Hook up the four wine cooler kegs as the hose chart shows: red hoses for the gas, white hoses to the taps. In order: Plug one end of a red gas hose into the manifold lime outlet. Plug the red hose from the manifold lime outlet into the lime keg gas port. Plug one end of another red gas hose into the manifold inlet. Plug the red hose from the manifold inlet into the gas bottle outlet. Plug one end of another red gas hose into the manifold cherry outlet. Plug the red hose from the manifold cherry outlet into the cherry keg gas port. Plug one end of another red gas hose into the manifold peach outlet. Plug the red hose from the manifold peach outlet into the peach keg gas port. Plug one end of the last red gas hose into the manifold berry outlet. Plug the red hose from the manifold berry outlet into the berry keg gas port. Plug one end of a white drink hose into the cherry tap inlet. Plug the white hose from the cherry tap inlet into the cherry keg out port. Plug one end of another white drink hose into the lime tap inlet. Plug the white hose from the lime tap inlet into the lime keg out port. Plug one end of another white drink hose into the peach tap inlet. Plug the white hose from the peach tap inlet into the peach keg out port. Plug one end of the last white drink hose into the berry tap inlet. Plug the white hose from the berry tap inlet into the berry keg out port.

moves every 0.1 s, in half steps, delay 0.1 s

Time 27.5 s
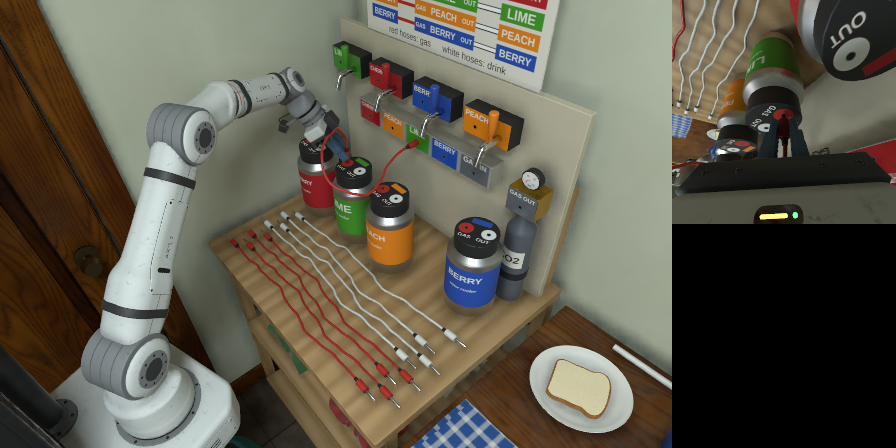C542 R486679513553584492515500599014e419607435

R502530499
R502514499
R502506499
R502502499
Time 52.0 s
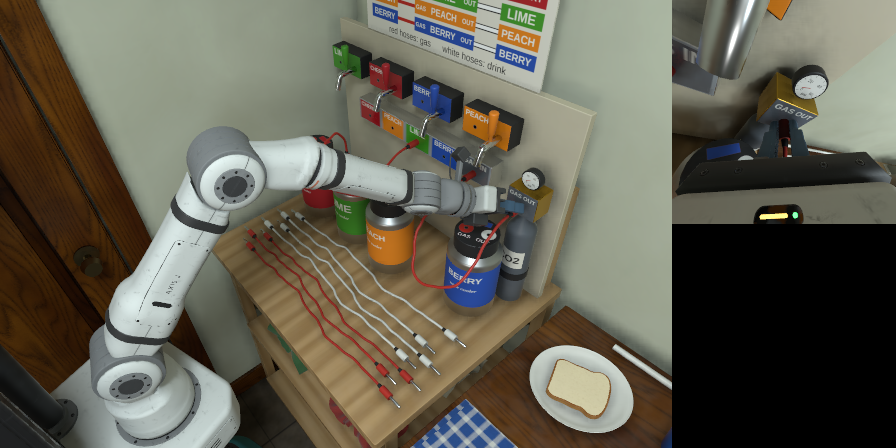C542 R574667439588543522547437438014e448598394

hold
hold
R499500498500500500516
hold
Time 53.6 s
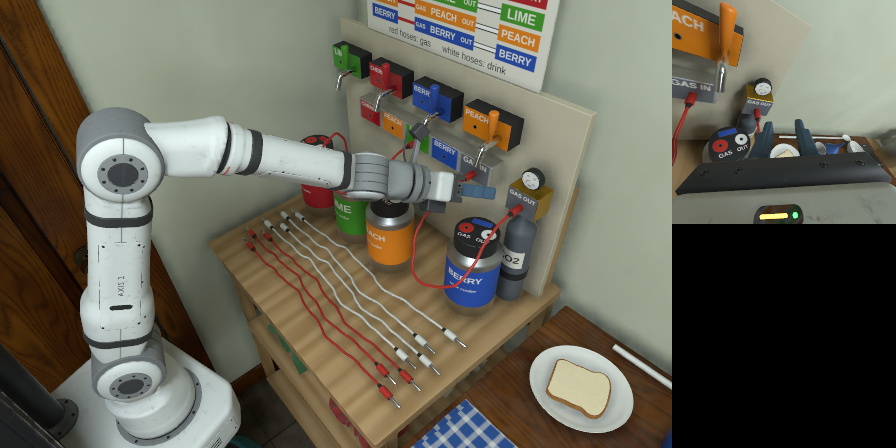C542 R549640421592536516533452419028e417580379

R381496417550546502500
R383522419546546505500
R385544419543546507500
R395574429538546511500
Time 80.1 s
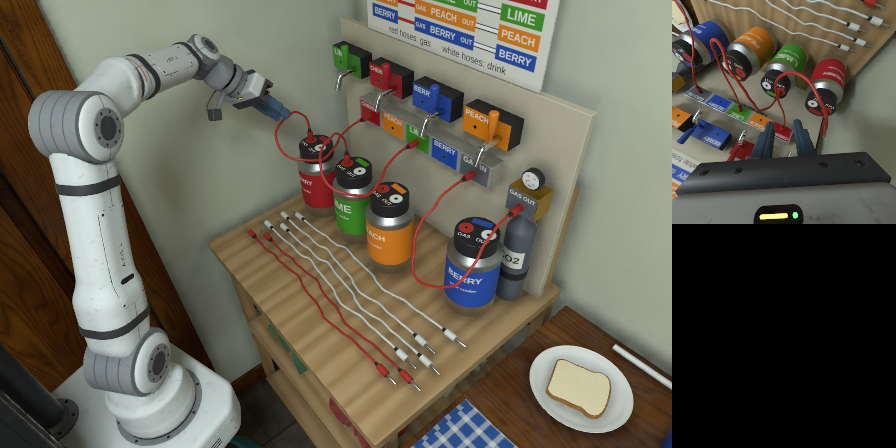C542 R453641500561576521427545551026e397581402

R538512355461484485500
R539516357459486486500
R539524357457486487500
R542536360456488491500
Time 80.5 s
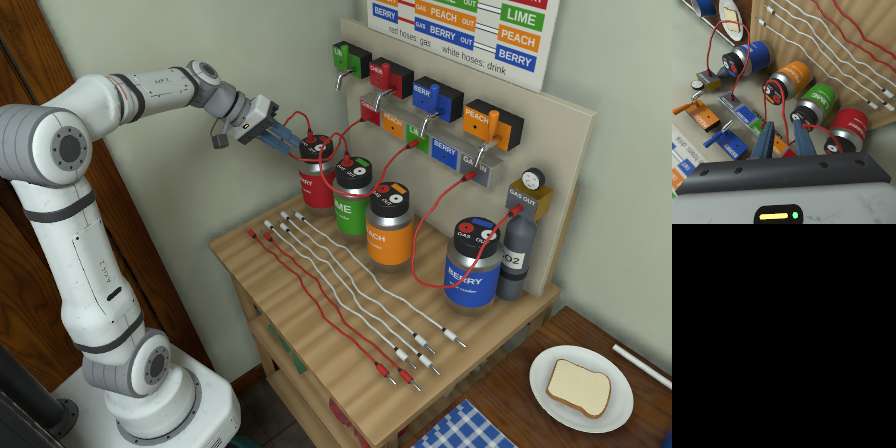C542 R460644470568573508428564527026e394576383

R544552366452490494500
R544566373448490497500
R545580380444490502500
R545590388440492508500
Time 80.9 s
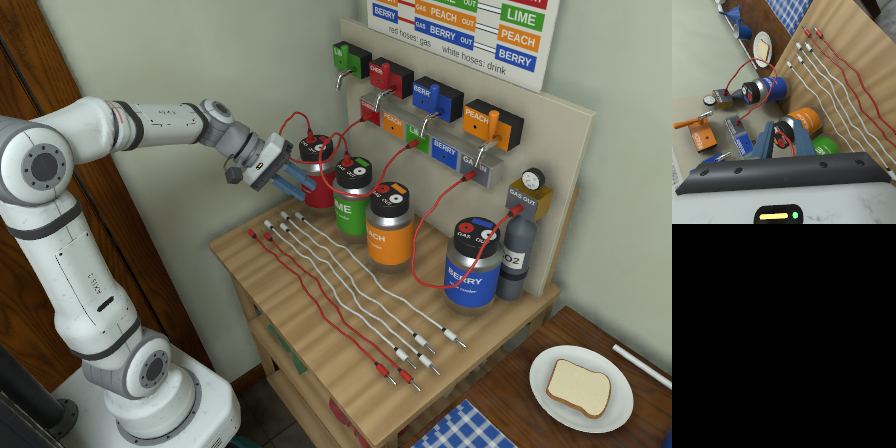C542 R469655443570570489429571497026e392575373

R544600399438490515500
R544608409436490519500
R542612413437488523500
R541614416439488526500
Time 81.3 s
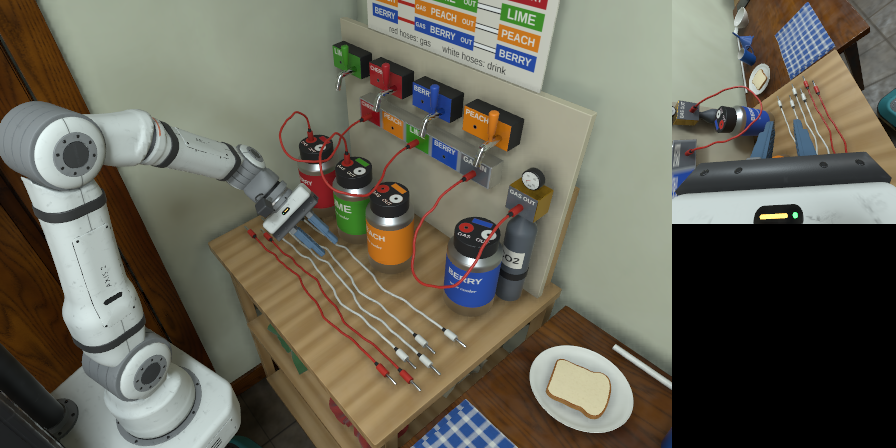C542 R478676423565567464424554463026e399577382

R541616416443488531500
R541616416445490534500
R541612421453490534500
R538608431465492527500
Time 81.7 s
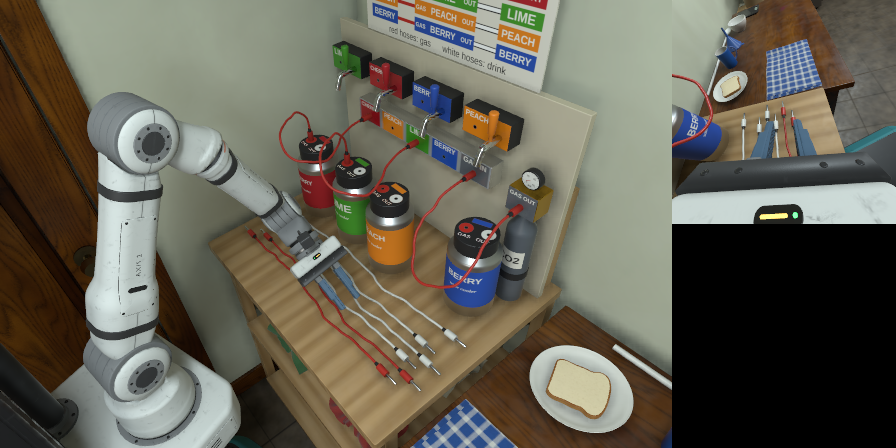C542 R487699406554561443420516442026e417584399

R533604447478494517500
R527600472490498507500
R521590494
R515576503
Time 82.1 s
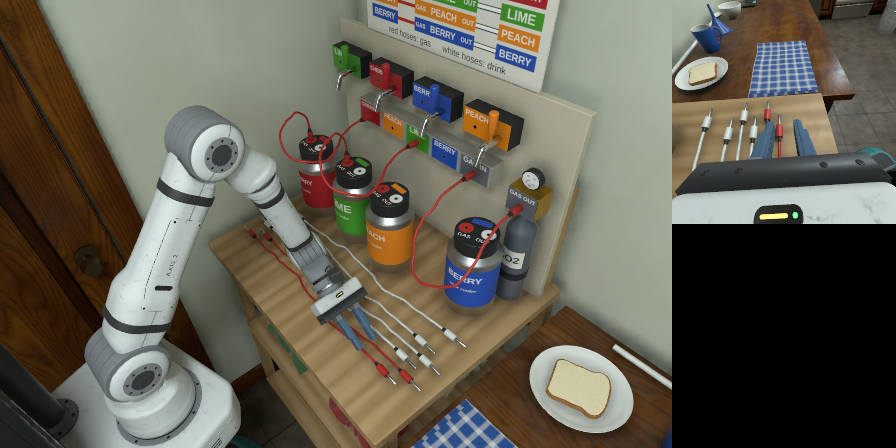C542 R493720397550559436421500438026e437598410

R509552506
R504524502
hold
R500500500
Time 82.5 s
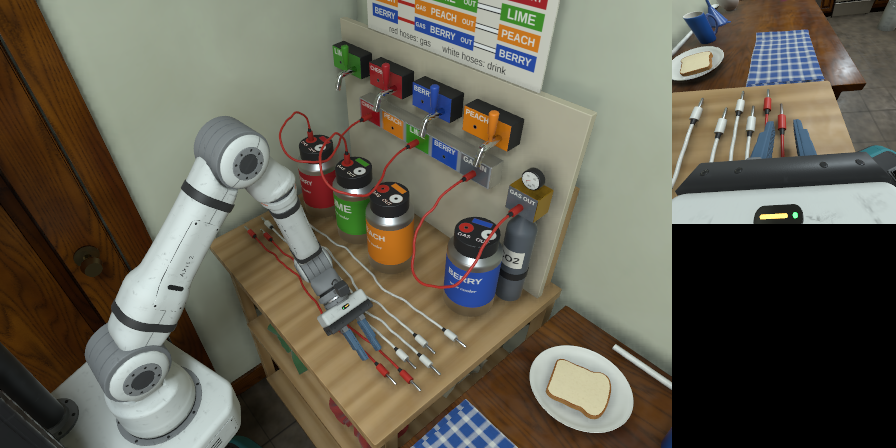C542 R495729398550559436421500438026e444606416

hold
R506506495
R517514482500502500500
R523524475497504500500
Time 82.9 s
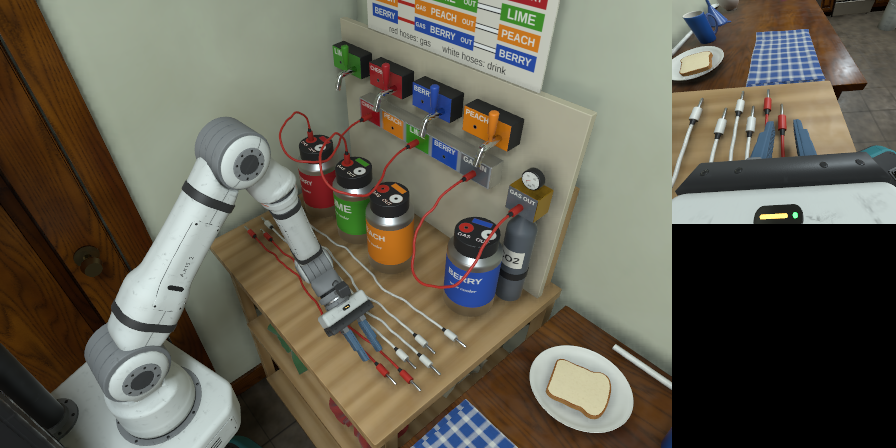C542 R496730397550559436421500438026e445607416

R523528475497504500500
R517528482499502498500
R508528491
R502524496
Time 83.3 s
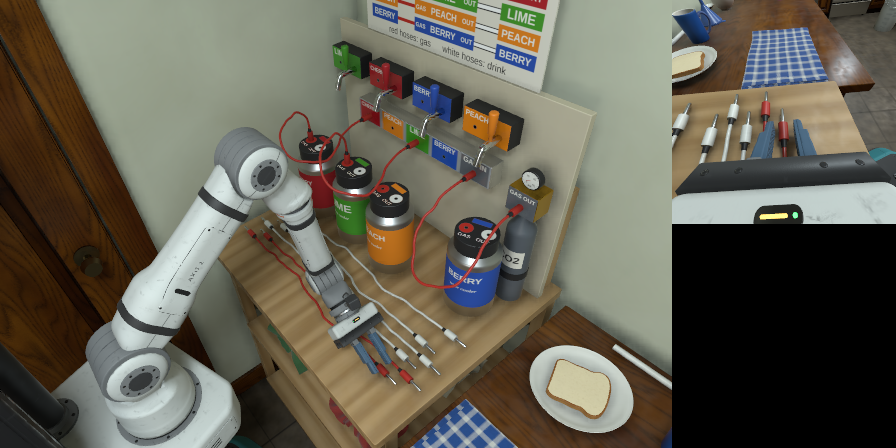C542 R500735393549558434420500440026e451612415

hold
R500502500
hold
R498500501500500500474
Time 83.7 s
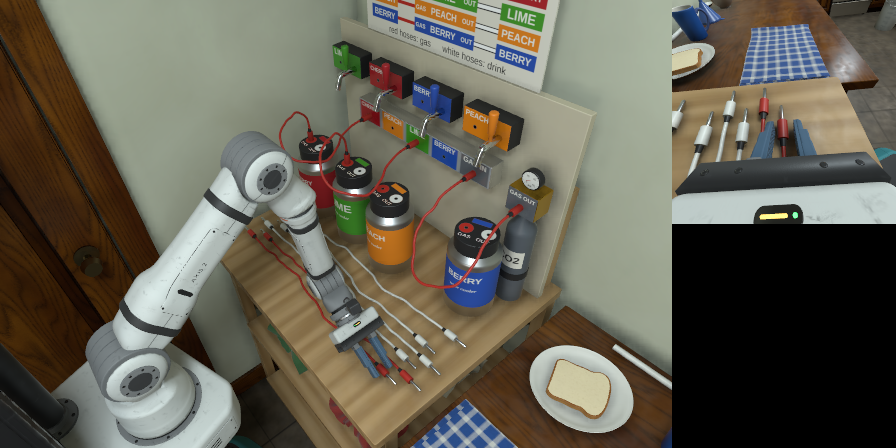C542 R500738392549557435420500440026e453614416

hold
hold
hold
hold
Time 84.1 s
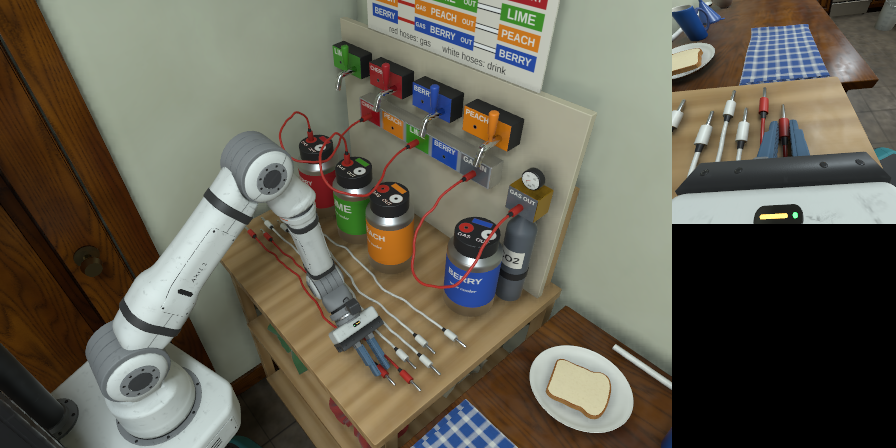C542 R500738393549557434420500440015e453614417

hold
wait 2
R500466500
R493432500
R468404501494500499500
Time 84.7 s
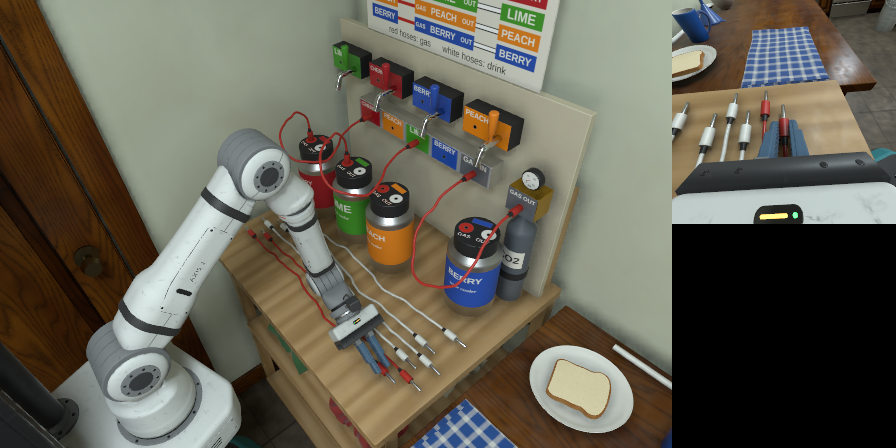C542 R500733393549557435420500440014e452613416

R445394504487502500500
R434384510482502499500
R432380517482502499500
R434376523486504495500
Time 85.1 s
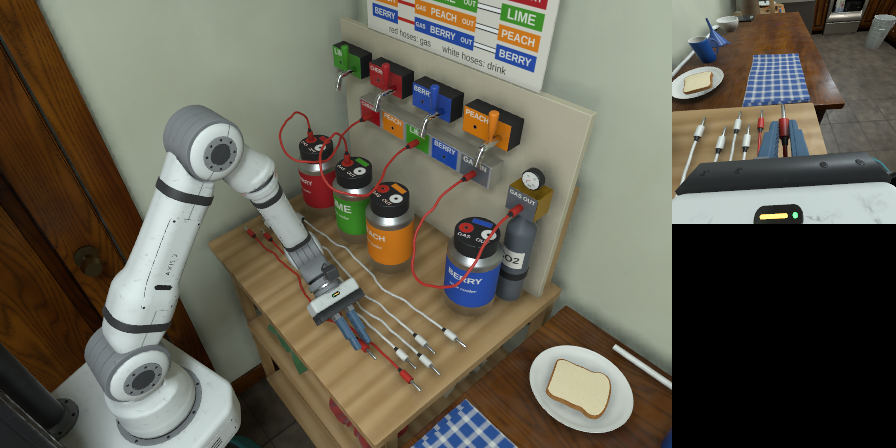C542 R489711394549551430420495440014e436597411

R439376529491506494500
R444376532496508495500
R448376537502510496500
R452376542509512498500
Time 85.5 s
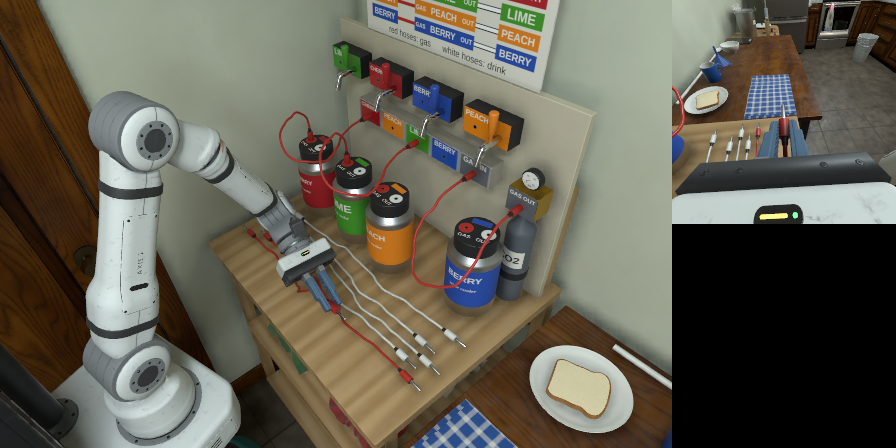C542 R476685400548547426417495444014e417585402

R458378550513512500500
R477386565518512504500
R499396581519506505500
R532414599520484503500
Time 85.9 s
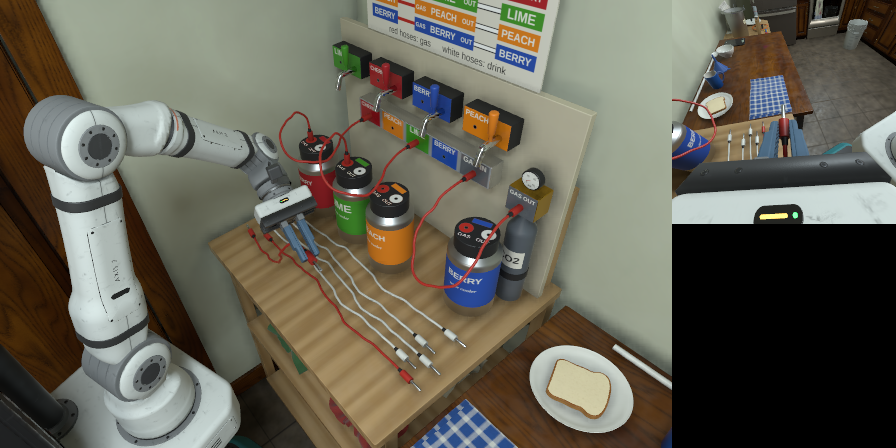C542 R469659414541557429413500450014e403578389

R560430608516462498500
R581450612509452498500
R591468616502452499500
R594480620496452498500
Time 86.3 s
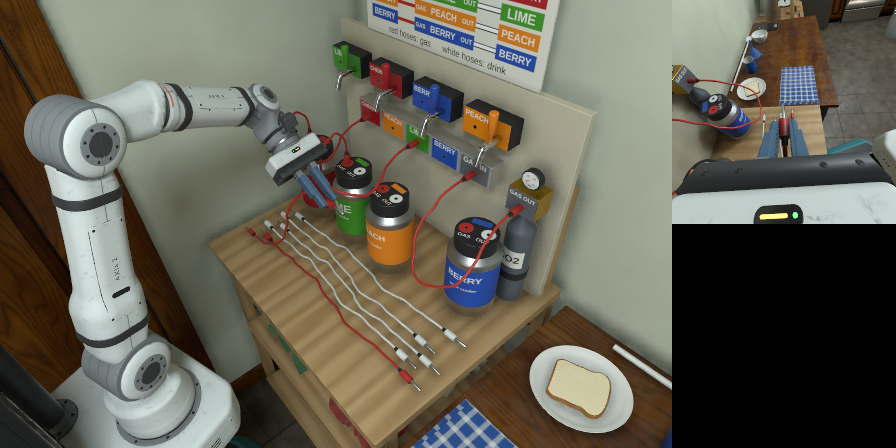C542 R481648434557562445428504430014e403579390

R586486623493450498500
R571490629495442496500
R553494638499432498500
R524498647506416501500
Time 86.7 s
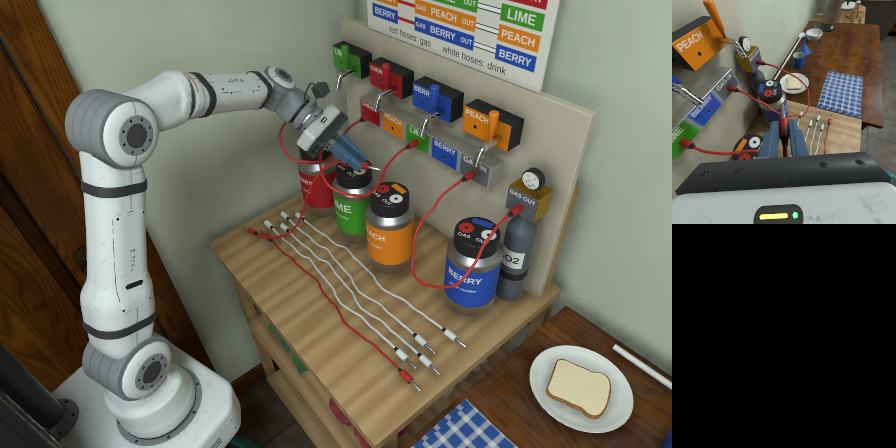C542 R498645459573560467459501409014e409583401

R498504652510402503500
R474512653510394500500
R463524649509396498500
R476542634508414497500
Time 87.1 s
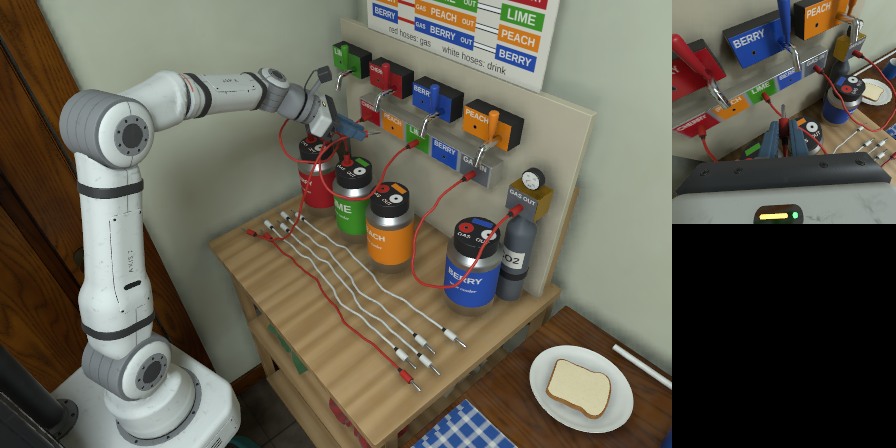C542 R496647490576560523525506403014e408582401

R499560611505438496500
R527582582503464498500
R548592559
R556572543
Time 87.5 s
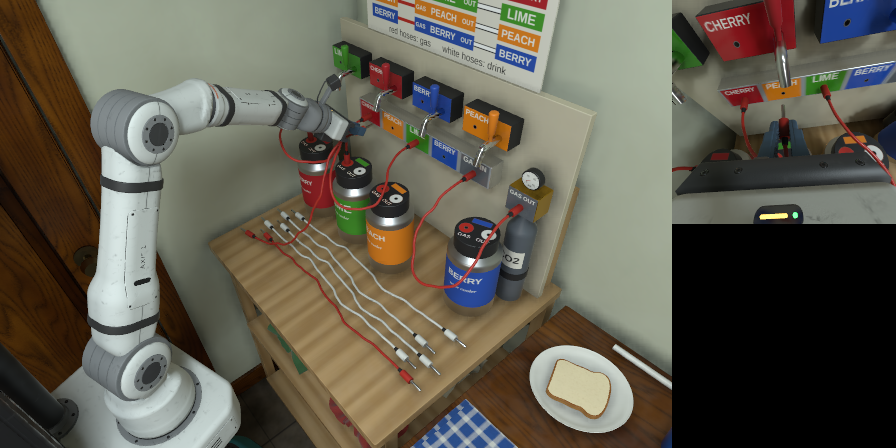C542 R498660511563558551559507420014e414587408

R549540535
R529512521
hold
hold
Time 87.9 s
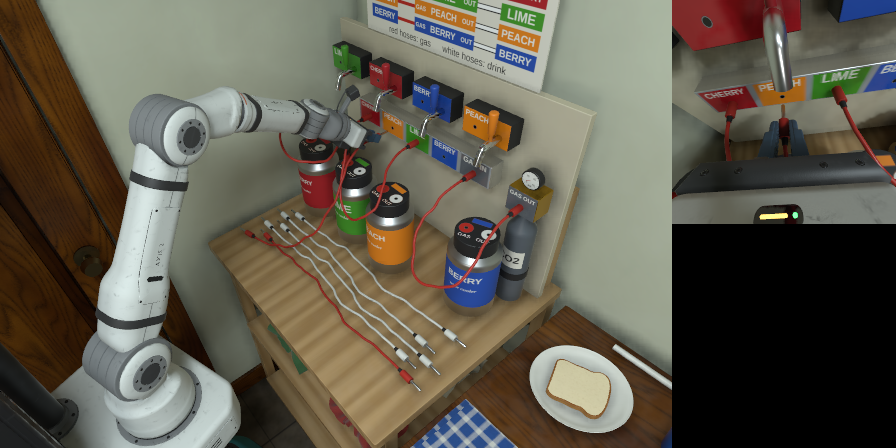C542 R506668517563558552559507420014e423594417

hold
hold
hold
R500500500
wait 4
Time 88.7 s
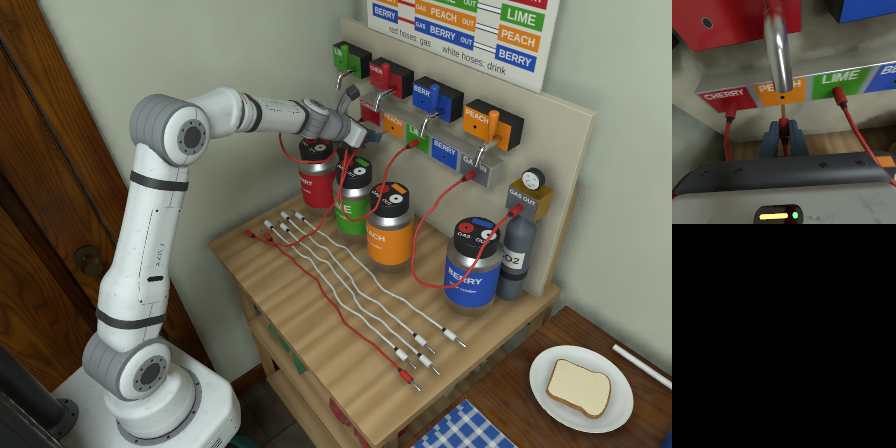C542 R506668517563558552559507420014e423594417

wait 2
R508500504502500499500
R514500509
R516500511
R513500510
R513498510
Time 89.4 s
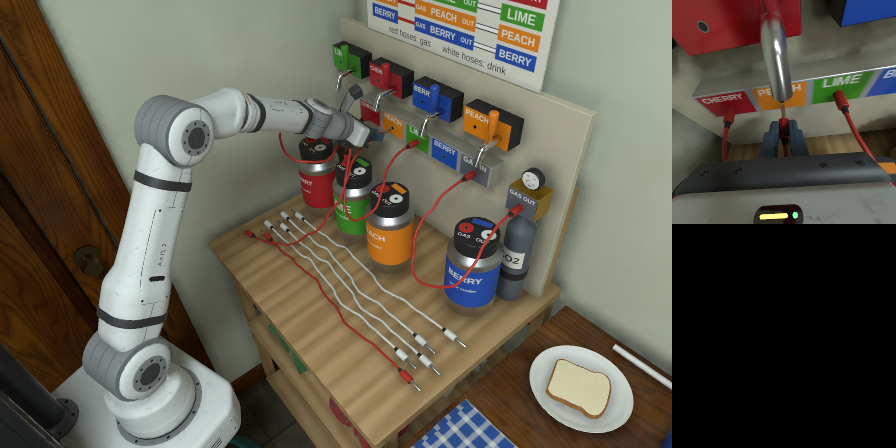C542 R508668518563557552559507420014e424596418

R513500510
hold
hold
hold
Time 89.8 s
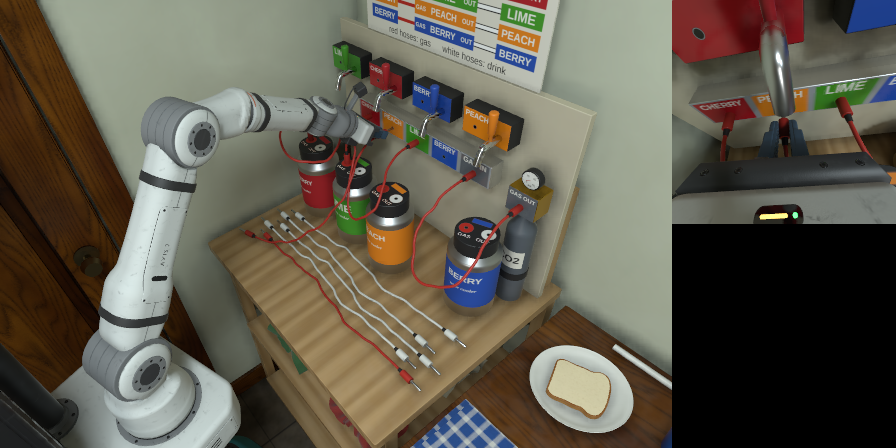C542 R511668520563557552560507420014e425597419

hold
R508500507
R517500512
R523500517
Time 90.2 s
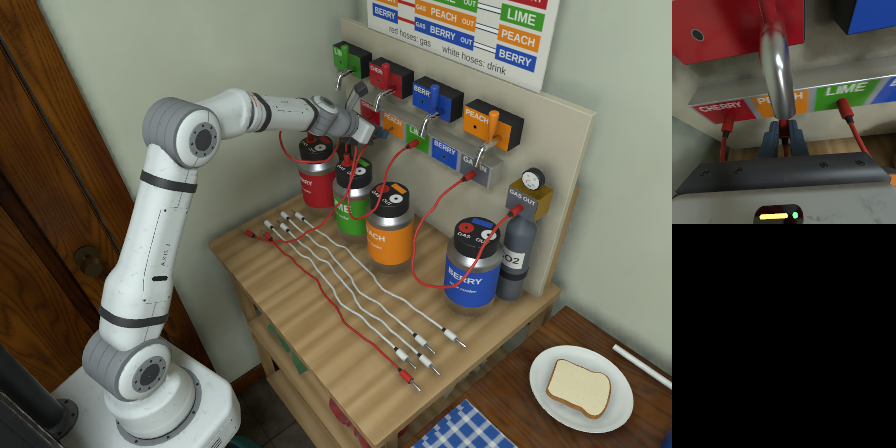C542 R511668521563557552559507420014e426598420

R530500523
R533502523
R534500525502500496500
R533502523
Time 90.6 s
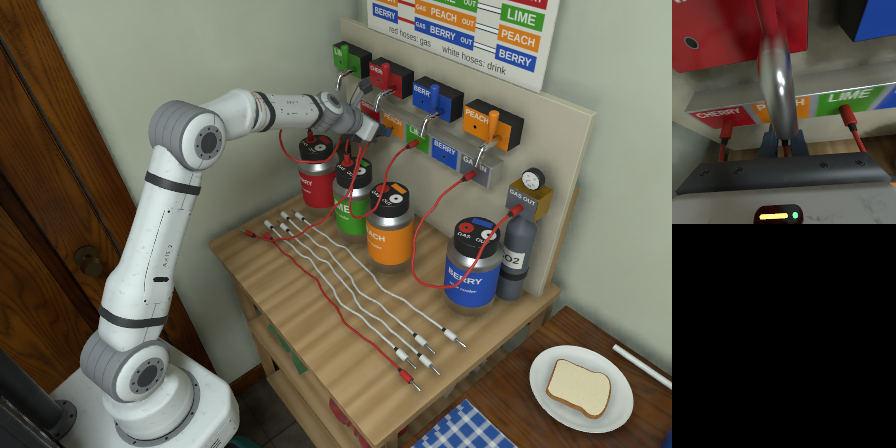C542 R514667523563558552560507420015e428600422

R522502516
R508502504
R500502500
R499502498
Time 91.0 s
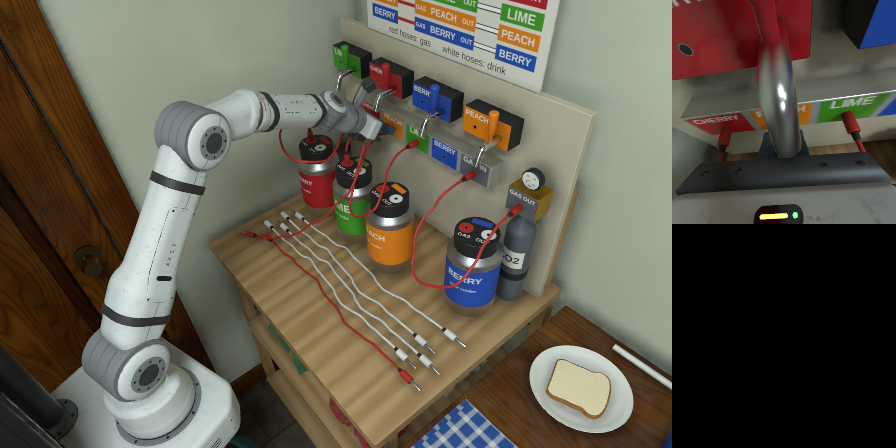C542 R516667524563557552560507420014e428601423

hold
hold
R500500500
hold
hold
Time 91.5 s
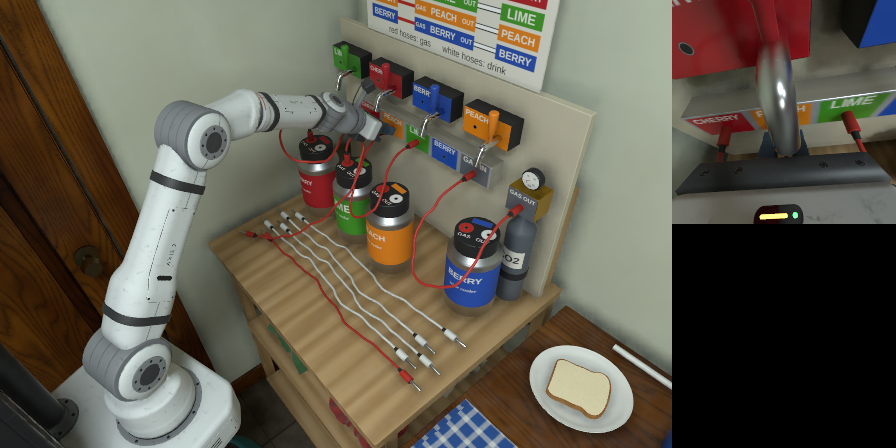C542 R516667524564557552560507420014e428601423

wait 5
R500500500500500500516
hold
hold
hold
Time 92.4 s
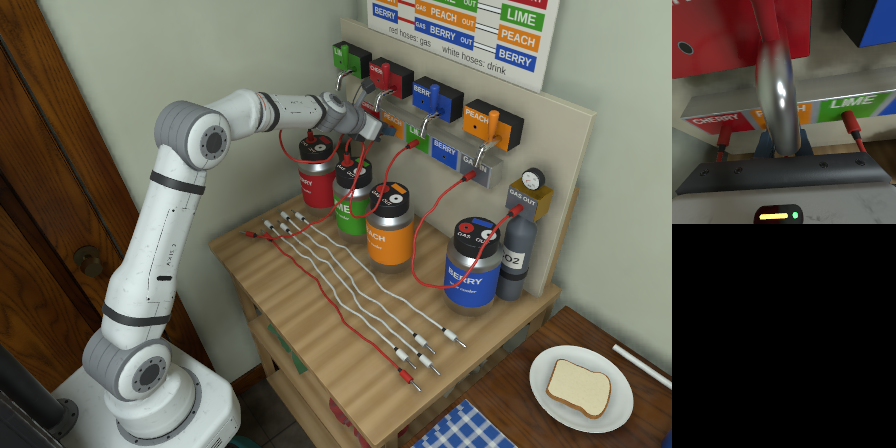C542 R515668524563557552560507420026e428601423

R500498500
R487486490
R465464474
R442438456
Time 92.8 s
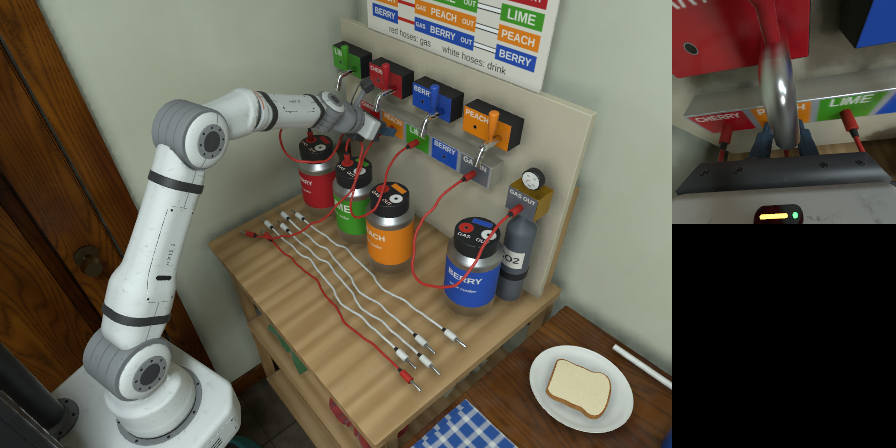C542 R514666523563557552560507420030e428600422

R429418446
R430414448511512512500
R436420453530530530492
R436432459546546548500
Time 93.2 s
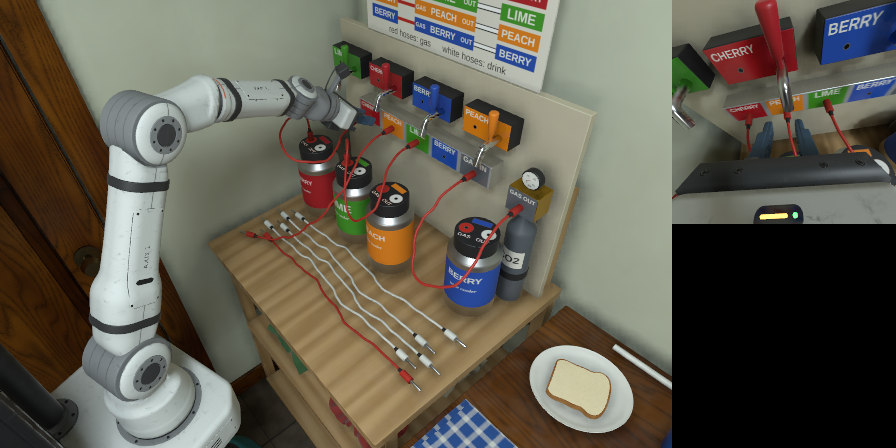C542 R498648511563557552551520416028e414586406

R424440460557554562500
R408454462559558571500
R393472466554560577500
R385492472549560581500
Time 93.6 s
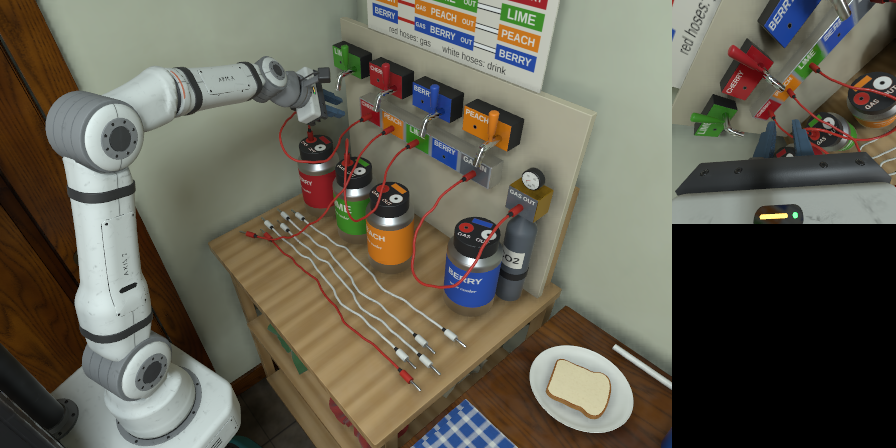C542 R483639504557563553504562422022e406581396

R379506477544560584500
R377516478538560586500
R376522479532560589500
R378536482524562590500
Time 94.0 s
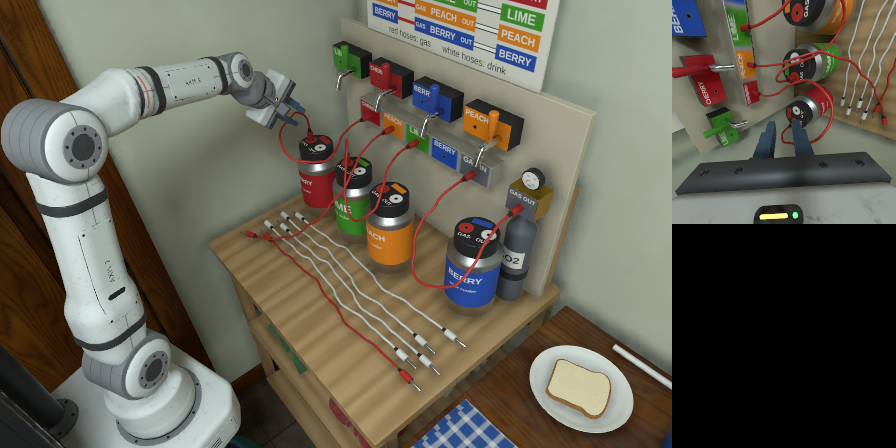C542 R458640499538575553437564456022e398577386

R385550485514564590500
R396568492504564590500
R409580496495566589500
R424588500488570587500
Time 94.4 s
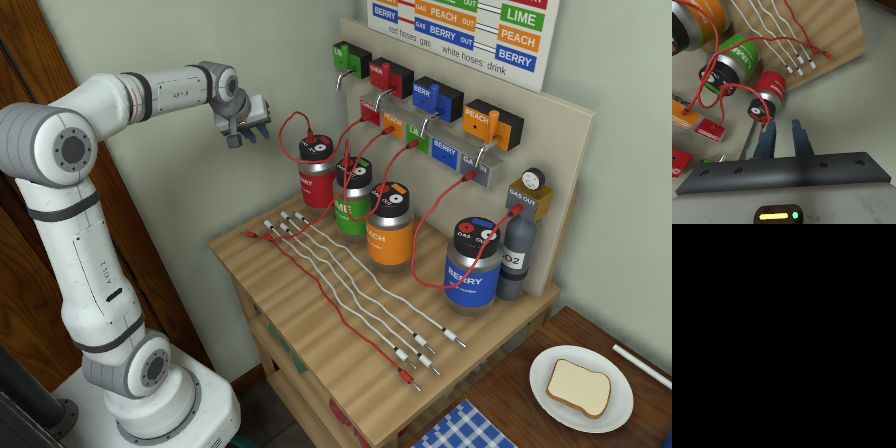C542 R435651496510587549401512499022e396577383

R436594501482572585500
R448596504476574581500
R458596507469574579500
R466596508465574577500
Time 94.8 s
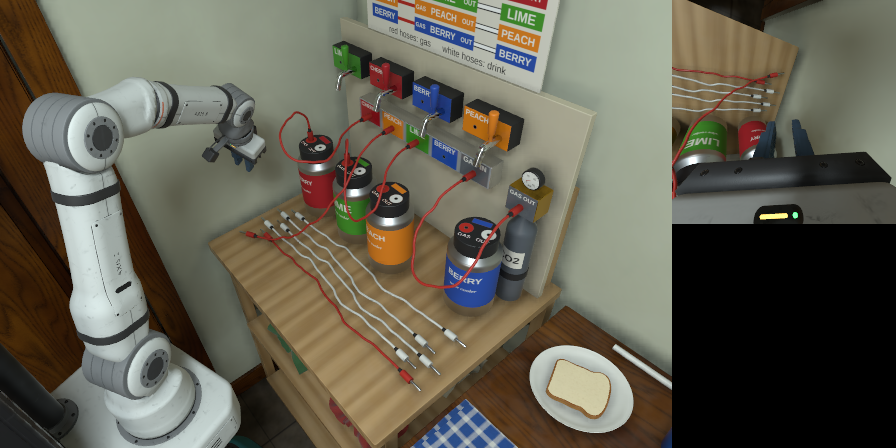C542 R422673497477590537429458557022e402581398

R470594510463574574500
R473592511461574570500
R474590512458572570500
R474588512455570570500
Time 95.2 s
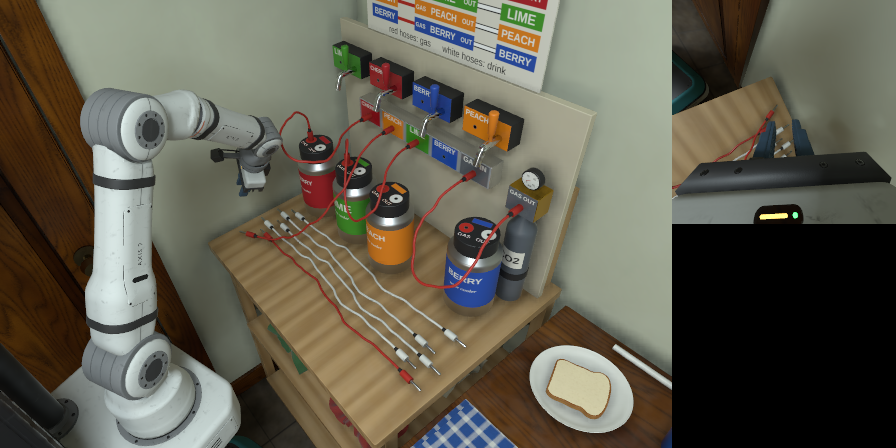C542 R416690499453582533486457589022e410587410

R477584513454568568500
R480582513458558557500
R484584512469542541500
R497586515483524523500
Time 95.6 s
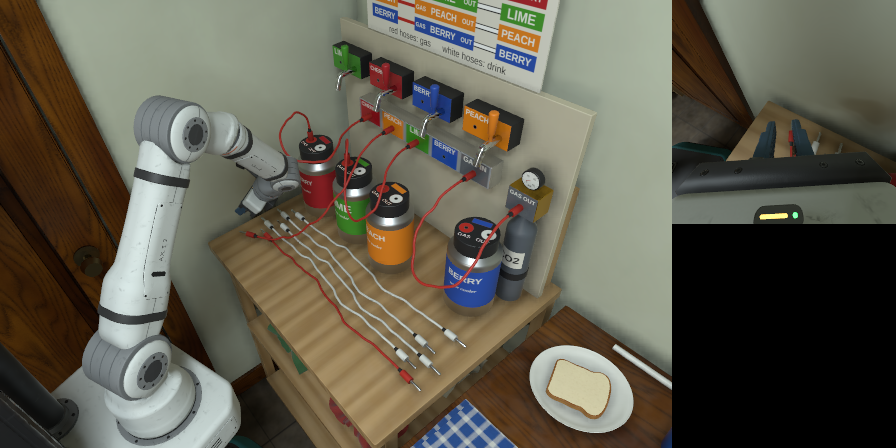C542 R412708502434567535540492591022e420599425

R515588519493510510500
R524580522
R525566519
R517542512
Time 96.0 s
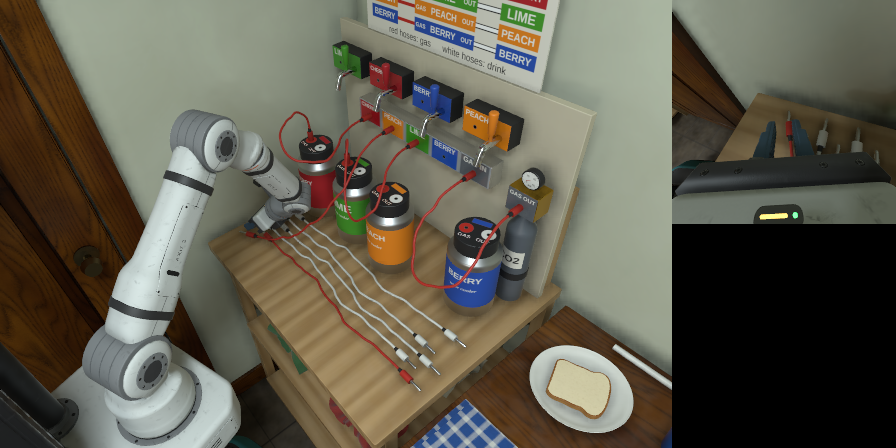C542 R415725506431563536547501588022e427612436

R508518504
hold
hold
hold
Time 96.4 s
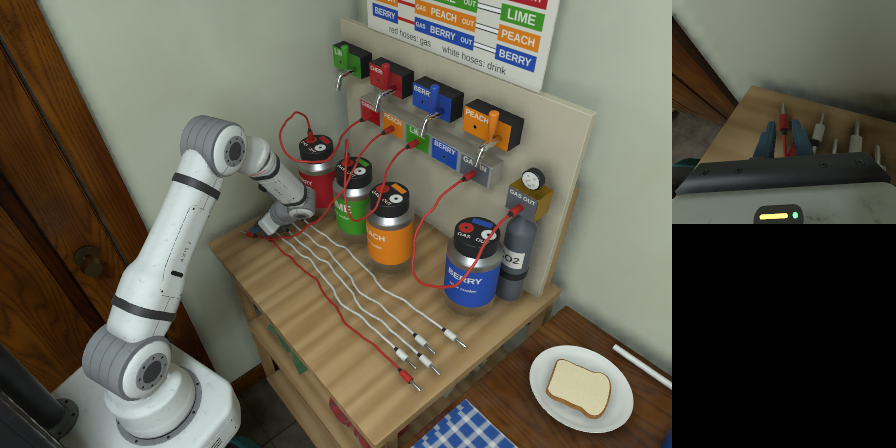C542 R416729507432564536547500588022e430617438

R498502501
R486510505501502502500
R474520509502504503500
R470526510504504505500
R474528509502504503500
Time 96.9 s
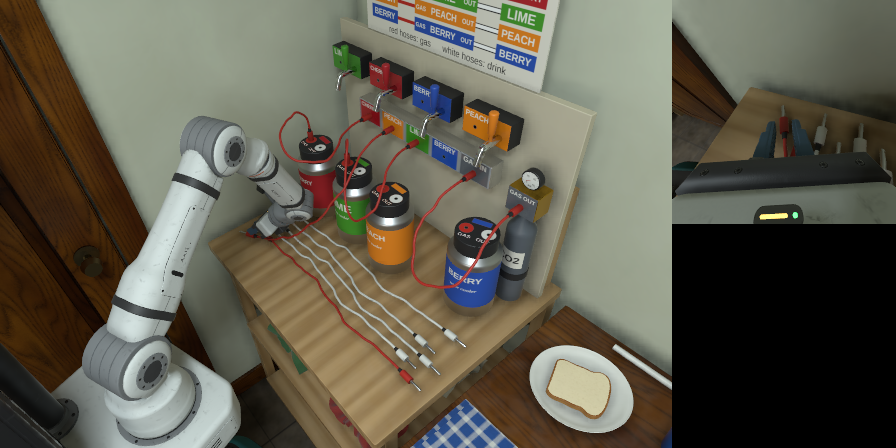C542 R414731508431562537548500588022e429618440

R486530505
R494528502501502502500
R500518500
hold
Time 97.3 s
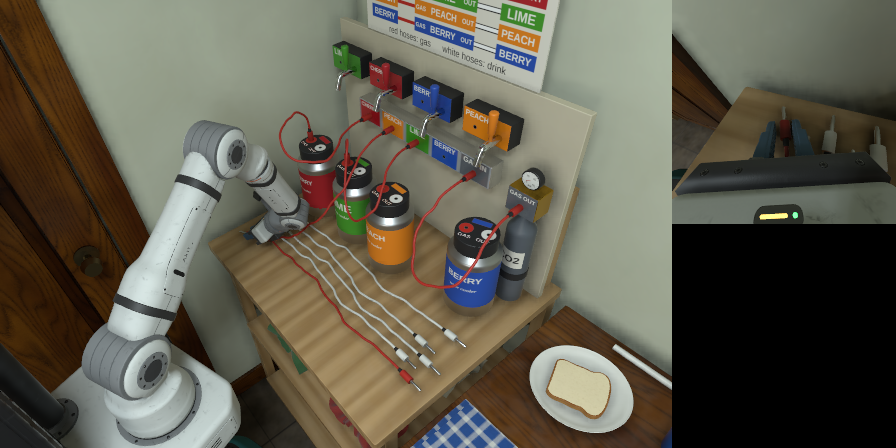C542 R410737509431561539550500587022e429622443

hold
R499500498500500500478
hold
hold
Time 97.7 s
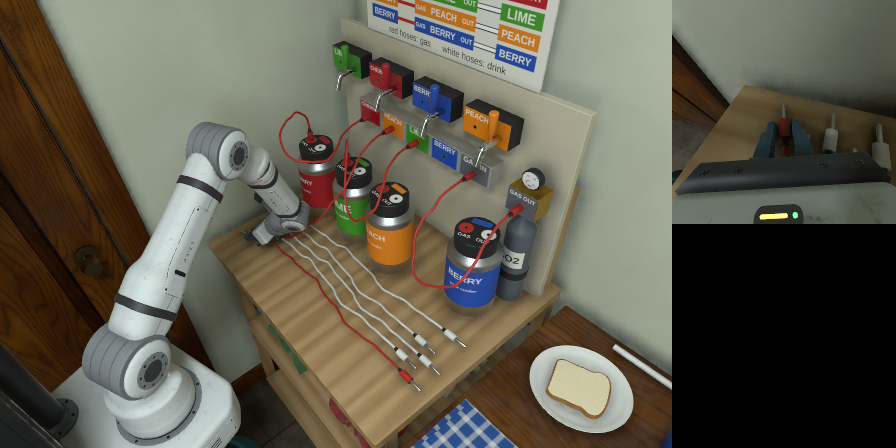C542 R410738509431560540550500587017e429623444

hold
hold
hold
hold
R498466501
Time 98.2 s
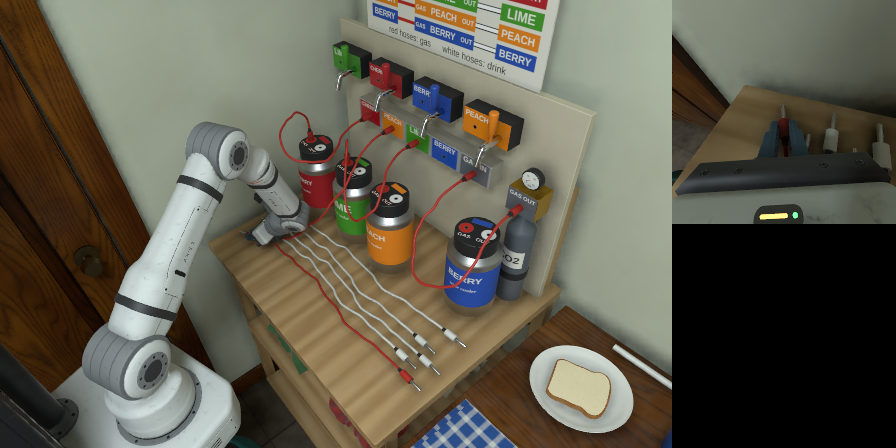C542 R410738509431560540550500587014e429623444

R497428500500498500500
R491396492506484495500
R484386482510468490500
R481378469513454485500
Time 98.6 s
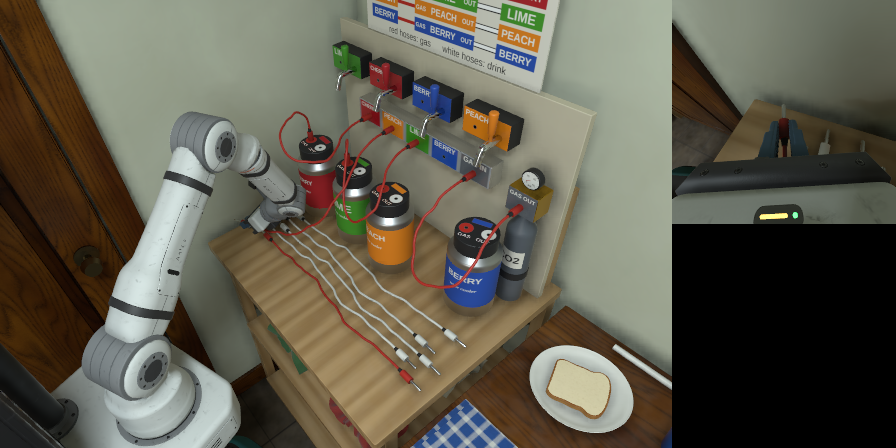C542 R409722508430561537544496590014e426614439

R484372452515444481500
R487372434512440476500
R492376423509440473500
R496382415507440470500
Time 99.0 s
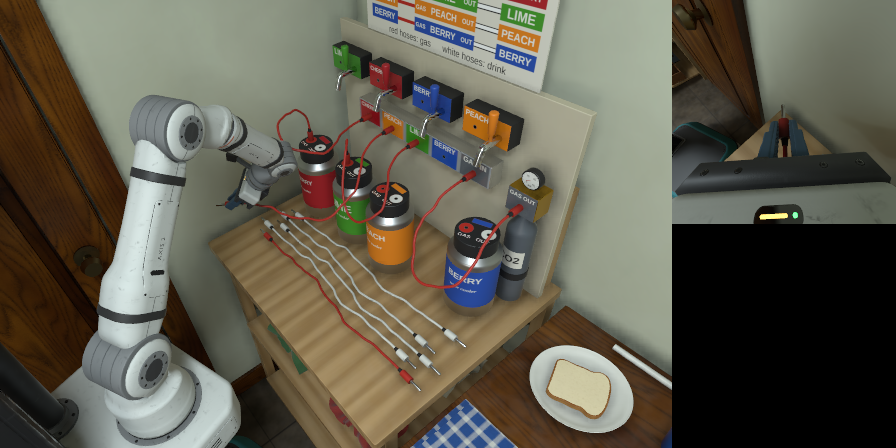C542 R406697497430570515505484599014e418599426

R500384412503442468500
R508386411501444464500
R515386411498446461500
R534392409496454458500
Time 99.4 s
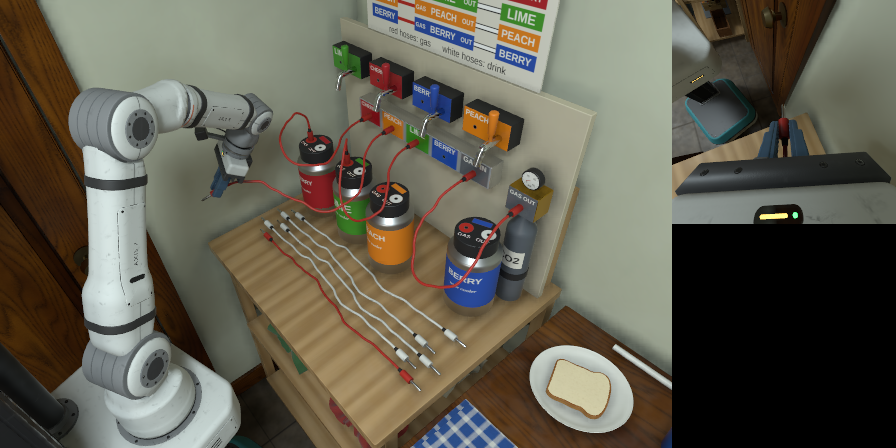C542 R407670477451587490457486589014e404583403

R554398409496458458500
R577414416507450467500
R597430423519436478500
R616450431519426485500
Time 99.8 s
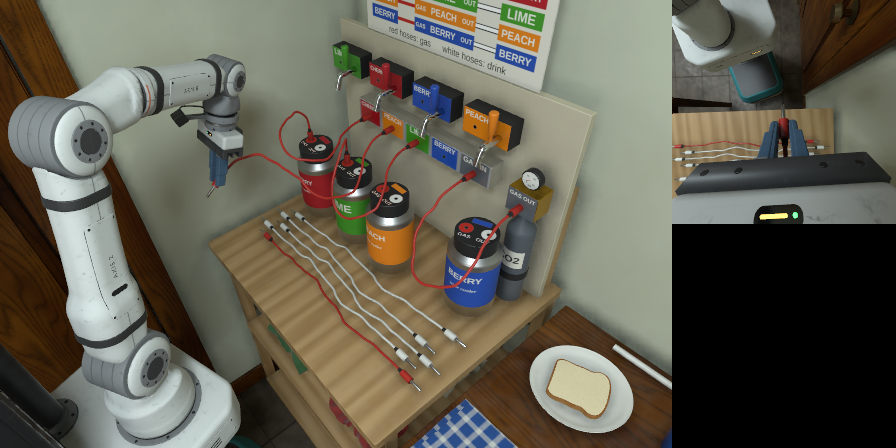C542 R419653461476595483431496572014e398578390

R630464436513424487500
R638474443507424490500
R642480445500422490500
R642482449494422492500
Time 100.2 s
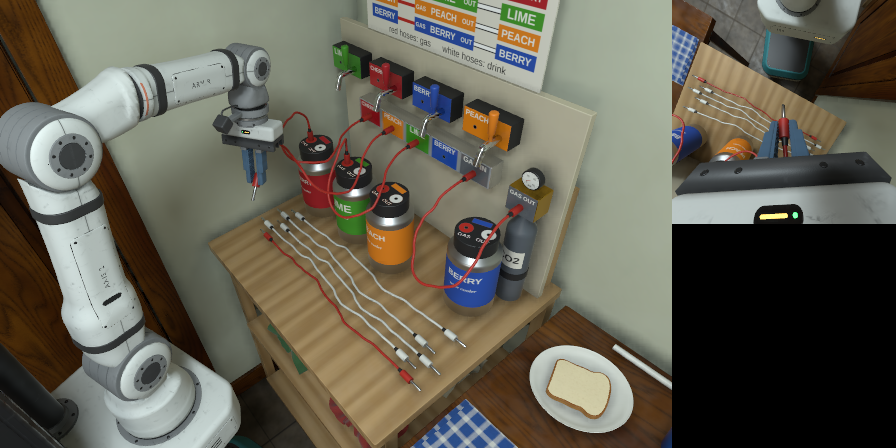C542 R445646448492598483404496526014e398576381

R642482459492424493500
R646484490500434493500
R643488522514450492500
R628494569542484493500
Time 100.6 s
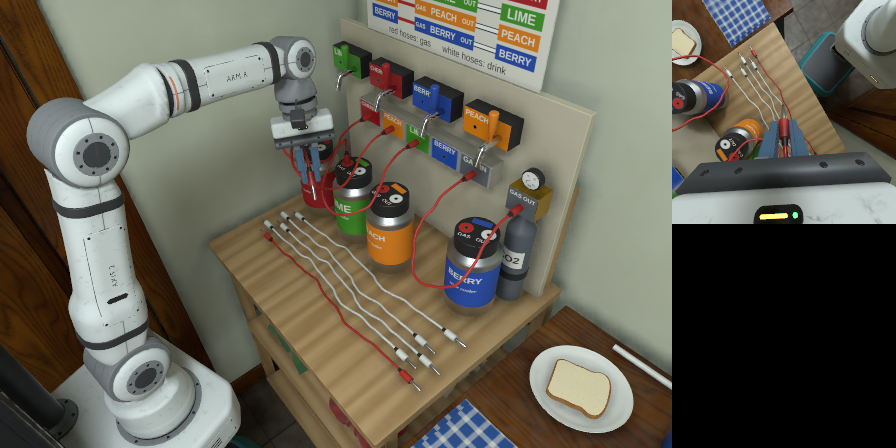C542 R474642443505598482403501477014e406578385

R608498606568514496500
R591498629577530499500
R580500638575532503500
R568518629567534509500
